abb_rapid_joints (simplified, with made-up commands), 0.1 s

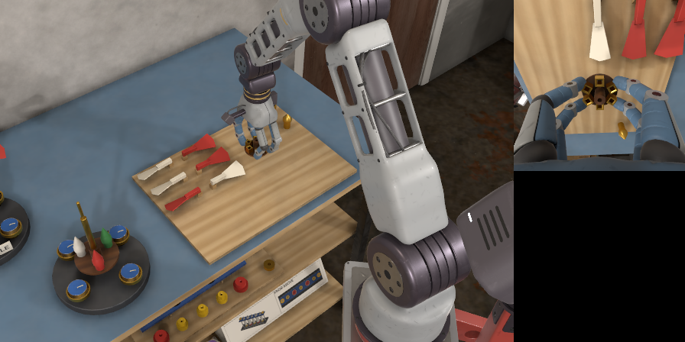R joints 54 34 108 0 38 -8, 603 -433 876, 0 0 -100, 69 -72 0, 38, tips 19 -26 146, 18 28 146, -18 28 146, -18 -27 146. Torso joints 390. Camera 484 620 1906, 8 -68 -73, -99 -12 0
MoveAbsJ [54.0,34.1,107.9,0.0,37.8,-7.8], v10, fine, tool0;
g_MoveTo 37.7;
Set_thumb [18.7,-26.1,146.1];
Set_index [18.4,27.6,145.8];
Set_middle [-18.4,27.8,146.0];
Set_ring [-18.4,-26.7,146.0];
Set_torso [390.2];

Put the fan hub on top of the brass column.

MoveAbsJ [48.8,30.1,109.2,-0.1,40.5,-1.0], v400, fine, tool0;
g_MoveTo 22.7;
Set_thumb [18.4,-12.8,141.8];
Set_index [18.4,8.4,140.1];
Set_middle [-18.4,7.7,140.3];
Set_ring [-18.4,-8.2,140.3];
